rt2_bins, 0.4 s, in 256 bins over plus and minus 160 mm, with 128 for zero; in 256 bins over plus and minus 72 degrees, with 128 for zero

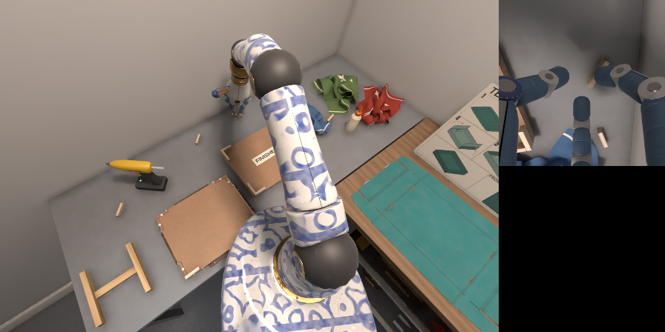R 657 133 84, 6 13 -99, 99 -12 4, 28, tips 0 -22 146, 19 11 147, -19 11 147. Base. Head -6 60. Camera 7 145 765, 49 -5 -87, -10 -100 0

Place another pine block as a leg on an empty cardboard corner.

0 156 115 121 130 125 126 204 128 128 128 128 128 128 128 128 128 128 128 128 128 128
